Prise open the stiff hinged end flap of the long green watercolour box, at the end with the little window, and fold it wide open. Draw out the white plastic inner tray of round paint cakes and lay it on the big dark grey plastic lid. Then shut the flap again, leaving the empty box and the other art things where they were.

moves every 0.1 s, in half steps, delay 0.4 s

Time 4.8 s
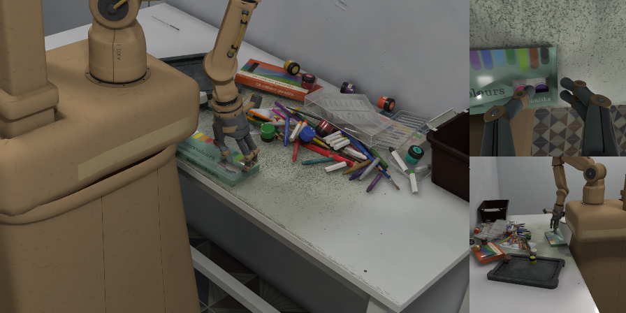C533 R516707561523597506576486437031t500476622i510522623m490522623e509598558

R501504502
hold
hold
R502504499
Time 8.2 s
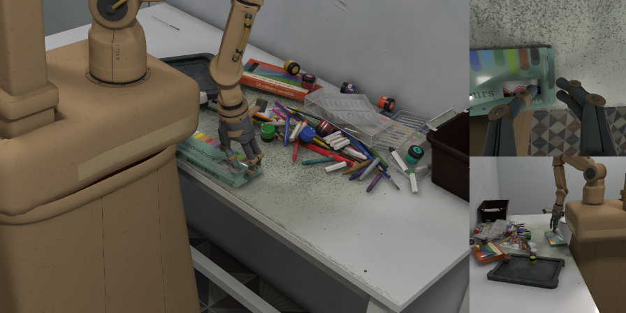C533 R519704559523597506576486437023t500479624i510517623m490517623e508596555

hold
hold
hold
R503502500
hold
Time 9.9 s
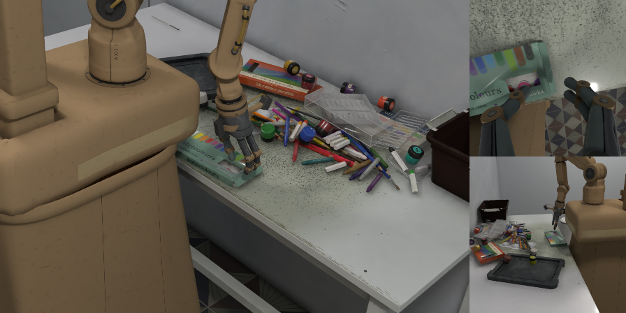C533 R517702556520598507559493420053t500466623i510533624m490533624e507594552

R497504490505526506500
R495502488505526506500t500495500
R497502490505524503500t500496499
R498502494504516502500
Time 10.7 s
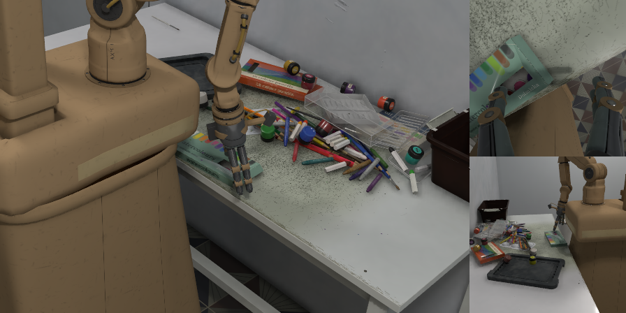C533 R515704551518598509526504403106t500437623i510563623m490563623e506595546

R500504500
R494522502
R488540502
R490534498
R495518497
R499510498
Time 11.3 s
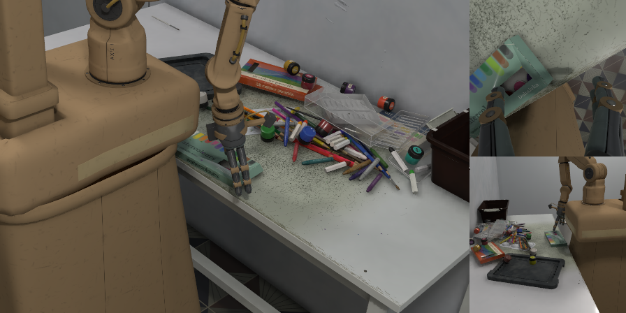C533 R514705551518598509525504403106t500436622i510563623m490563623e507597546

R504510499
R509506495
R511502491
R515502490t500503501
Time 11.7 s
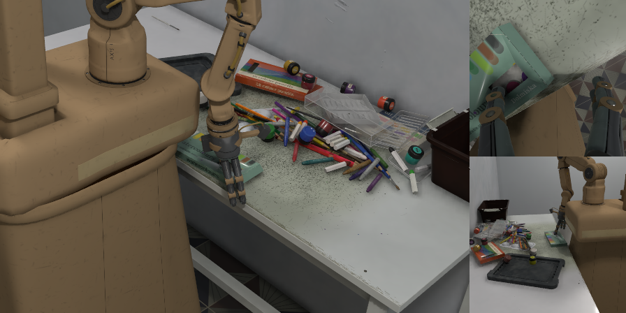C533 R512711551518598509525504403106t500436622i510563623m490563623e509603545

R515500490
R510496497t500504502
R507490502
R507480505t500503501
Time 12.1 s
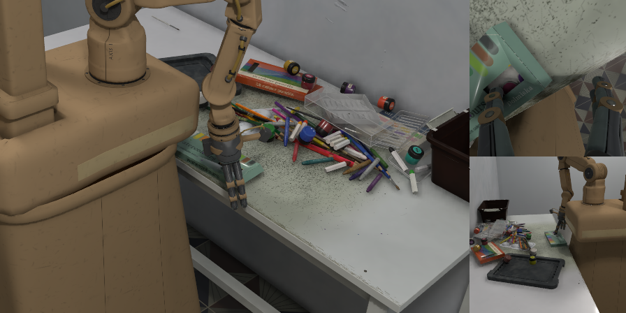C533 R514712550517598509526504403106t500434621i510563623m490563623e509603543

R507474505499502498500t500501500
R510480505499514498500t500499499
R511488507497528497500
R511492509497534497500
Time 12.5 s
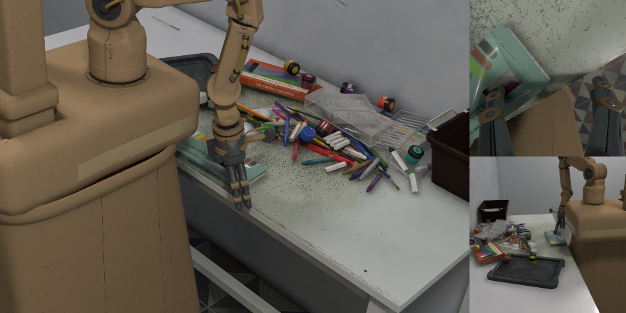C533 R516710549518598509526504403106t500437623i510563623m490563623e508600544

R512492511497534497500
R513494512498532494500
R512494511498532494500
R510494512496532493500
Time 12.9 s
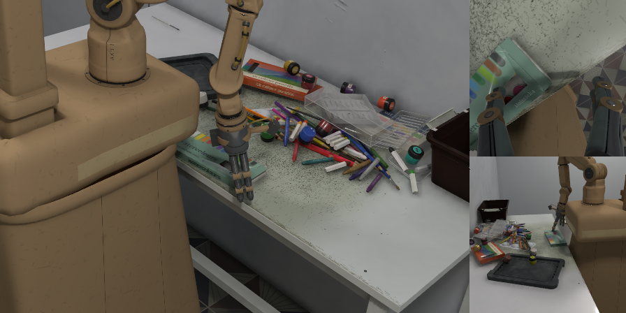C533 R517706550520598505512502401106t500437622i510563623m490563623e508597548

R510496515494532490500
R510496515492530488500
R510496515491530489500
R509496516491530489500
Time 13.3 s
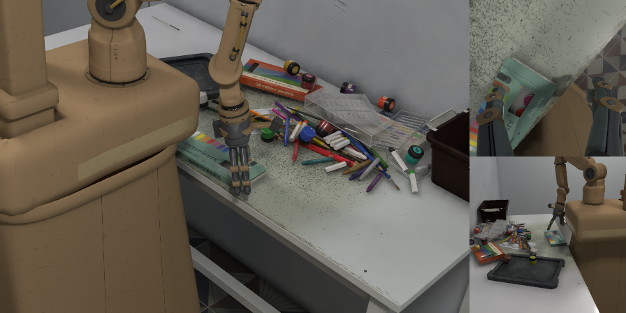C533 R520704552524597497487500401106t500436622i510563623m490563623e508596555

R507498518492530488500
R507498518492530488500
R507498518492526488500
R505500512495516494500
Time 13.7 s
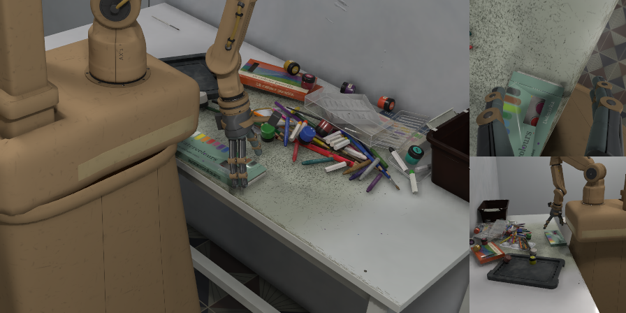C533 R522703555530594485464497407106t500436622i510562623m490563623e508597566

hold
hold
R502500499500500500500
hold
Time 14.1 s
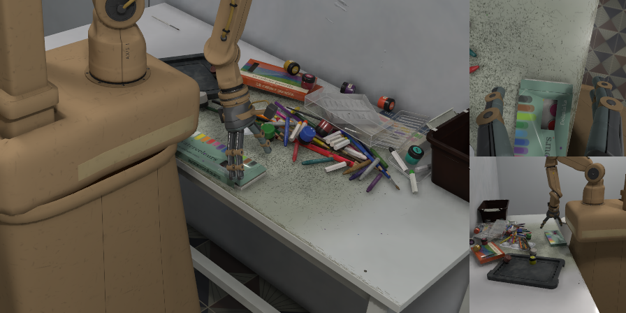C533 R523703559534590473445496416106t500436622i510562623m490563623e506598575

R502502499t500503500i500497500m500497500
R506514495501500502500t500506500i500495500m500495500
R511528491503500503500
R511530491503500503500t500504500i500496499m500496499
R506524495503500503500t500502501i500499500m500499500
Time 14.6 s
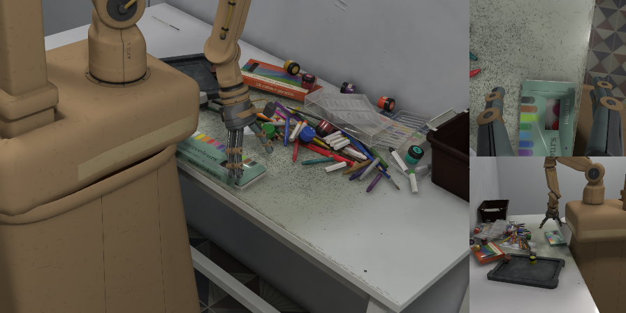C533 R523703559534590472444495417106t500437622i510562623m490563623e506599575

R504518499t500508502i500494501m500494501
R503514500t500500501i500499500m500499500
R501508502t500504501i500495501m500495501
R500504500t500497498i500502499m500502499
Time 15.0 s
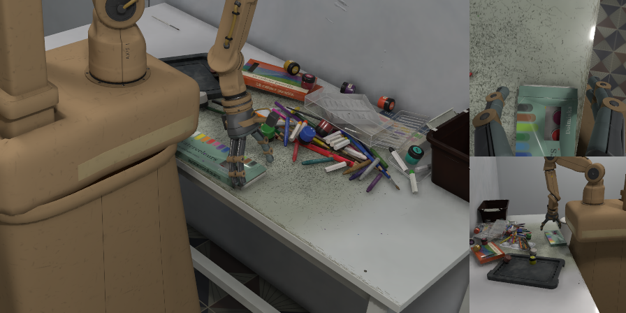C533 R525708557532591474444496417099t500443622i510556623m490556623e509604573

hold
Rt500497499
Rt500502500i500498500m500498500
Rt500506500i500495500m500495500
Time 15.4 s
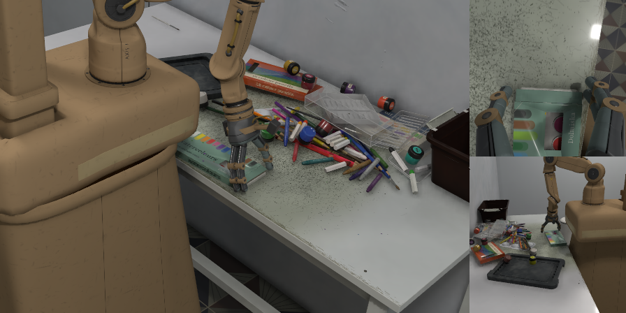C533 R525711557532591474444496417093t500446624i510553624m490553624e510606573

hold
Ri500495500m500495500
Rt500502500i500496500m500496500
hold
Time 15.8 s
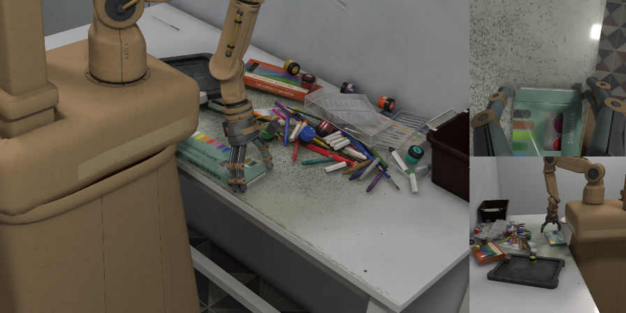C533 R525711557532591474444496417093t500446622i510553623m490553623e510606573

Rt500502500
Rt500501500i500498500m500497500
Rt500504501i500495501m500495501
hold
Rt500506501i500495501m500494501
